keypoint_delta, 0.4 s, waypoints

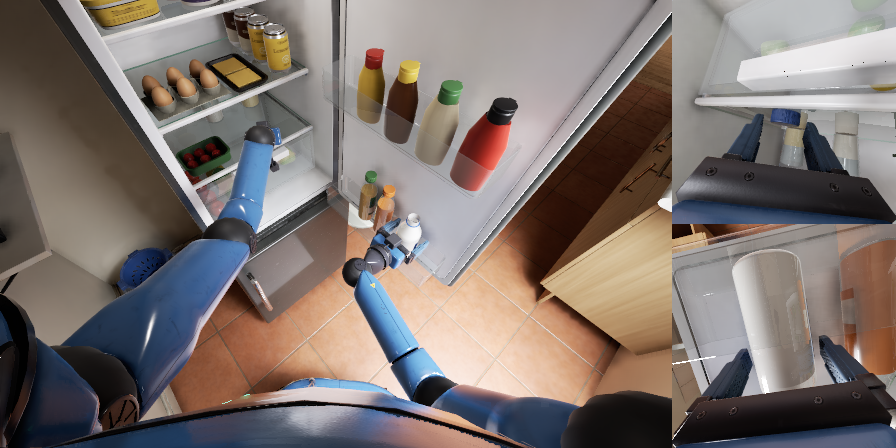R 217 701 451, 73 21 65, -66 0 75, 94. L -228 612 785, -13 57 81, -99 0 -16, 56. Camera 801, 0 82 57, 100 0 0

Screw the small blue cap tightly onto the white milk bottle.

R506500505500501501500501500 L499505503501500499501500499
